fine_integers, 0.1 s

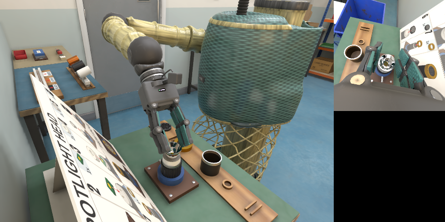R 495 497 127, -14 72 -68, 98 19 0, 43. Camera 615 841 420, -24 -83 -51, -96 26 3
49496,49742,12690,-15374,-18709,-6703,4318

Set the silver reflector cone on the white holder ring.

49505,49747,12173,-15366,-18708,-6729,4176
